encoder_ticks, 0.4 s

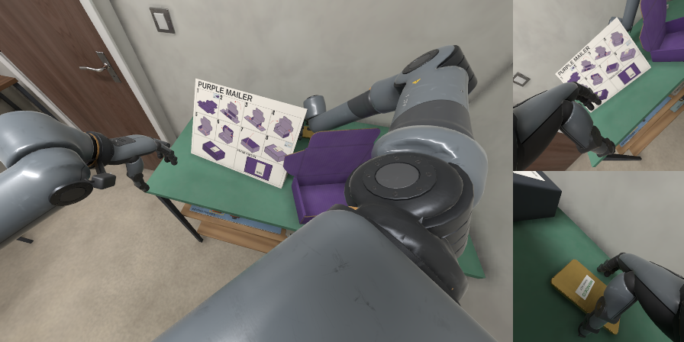R joints 59 86 -110 84 35 -25 105, 545 -593 23, -1 -1 -100, 76 -65 0, 96, tips 16 -12 122, 29 104 124, 6 107 125, -13 40 67. L joints 55 59 -53 132 68 -64 23, 469 8 248, 0 1 -100, -50 87 0, 74, tips 17 -1 124, 28 -92 125, 6 -92 125, -17 -92 121. Torso joints 741. Base. Head -35 55. Camera 110 -41 635, 47 -33 -82, -57 -82 0
2723,3024,794,3001,2449,1762,3247,96,16,-12,122,29,104,124,6,107,125,-13,40,67,2679,2720,1445,3555,2818,1318,2306,74,17,-1,124,28,-92,125,6,-92,125,-17,-92,121,741,0,0,2048,1651,2674

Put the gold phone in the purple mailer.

2714,3017,797,2992,2441,1766,3256,96,17,-12,122,29,106,123,6,106,125,-13,40,67,2679,2720,1445,3555,2818,1318,2306,75,17,-2,124,28,-92,125,6,-92,125,-16,-92,121,741,0,0,2048,1651,2674
